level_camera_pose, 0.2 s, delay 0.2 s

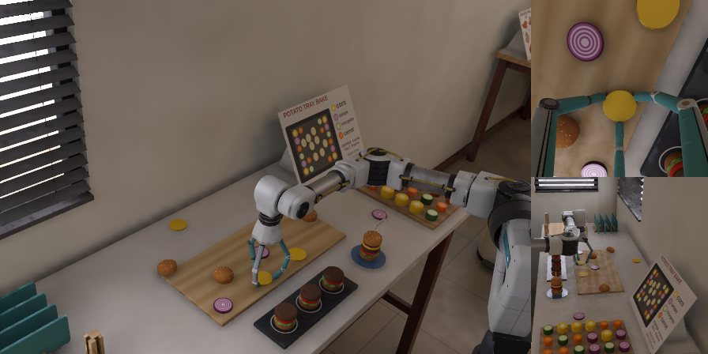R 90 1089 1162, 0 100 0, 60 0 -80, 54, tips 0 -33 200, 29 17 199, -29 17 199. Base. Camera 1113, 5 54 84, 100 -9 0
R523772541500600500560500420054t500500500i500500500m500500500 B500500500

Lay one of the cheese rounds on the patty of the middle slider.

R523766541500600500560500420039t500502500i498499500m502499500
